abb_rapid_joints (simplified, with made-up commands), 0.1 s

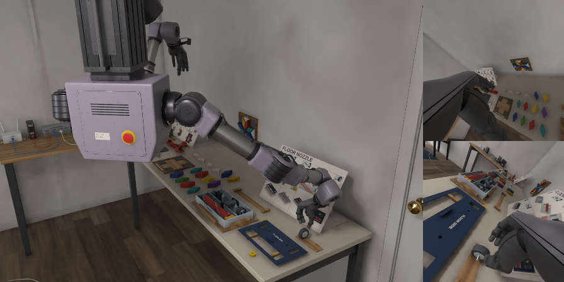R joints -2 55 50 103 -62 -91, 312 -636 81, 0 0 -100, 78 62 0, 28, tips 15 26 124, 22 68 125, 5 68 125, -11 40 66, -27 37 59. L joints 81 -21 66 164 111 -171, 643 -31 668, 0 0 -100, -100 0 0, 96, tips 15 12 123, 26 -105 124, 5 -106 125, -16 -106 122, -40 -102 103. Torso joints 785. Base. Camera -1100 -516 967, 92 18 -35, 19 -98 -2
T_ROB_R: MoveAbsJ [-1.6,54.6,50.3,103.1,-61.8,-91.2], v10, fine, tool0;
T_ROB_R: g_MoveTo 27.5;
T_ROB_R: Set_thumb [15.2,25.7,124.3];
T_ROB_R: Set_index [22.4,68.5,125.0];
T_ROB_R: Set_middle [5.0,68.0,125.2];
T_ROB_R: Set_ring [-11.3,40.3,65.5];
T_ROB_R: Set_little [-27.0,37.4,59.3];
T_ROB_L: MoveAbsJ [80.7,-20.9,66.3,163.9,111.1,-171.2], v10, fine, tool0;
T_ROB_L: g_MoveTo 96.0;
T_ROB_L: Set_thumb [15.0,12.0,123.1];
T_ROB_L: Set_index [25.9,-105.4,124.4];
T_ROB_L: Set_middle [5.0,-106.2,125.3];
T_ROB_L: Set_ring [-16.1,-106.3,121.7];
T_ROB_L: Set_little [-39.7,-102.0,103.2];
Set_torso [785.1];
Set_base [0.0,0.0,0.0];

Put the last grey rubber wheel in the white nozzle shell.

T_ROB_R: MoveAbsJ [3.2,51.5,43.6,100.1,-63.1,-95.2], v300, fine, tool0;
T_ROB_R: g_MoveTo 27.3;
T_ROB_R: Set_thumb [15.3,25.2,124.3];
T_ROB_R: Set_index [22.0,68.5,125.0];
T_ROB_R: Set_middle [5.0,67.8,125.2];
T_ROB_R: Set_ring [-11.6,40.3,64.9];
T_ROB_R: Set_little [-27.3,37.3,59.4];
